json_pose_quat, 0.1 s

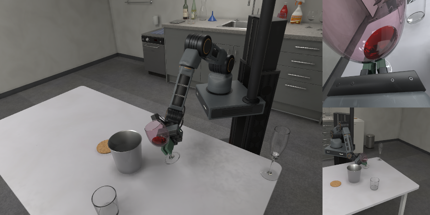R 447 504 869, 29 94 -17, 85 -34 -40, 7. Camera 501 1118 1433, -6 -85 -52, -99 11 -6
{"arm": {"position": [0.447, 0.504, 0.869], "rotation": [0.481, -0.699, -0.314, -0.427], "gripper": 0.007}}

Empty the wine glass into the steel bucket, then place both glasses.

{"arm": {"position": [0.474, 0.506, 0.873], "rotation": [0.478, -0.720, -0.259, -0.431], "gripper": 0.000}}
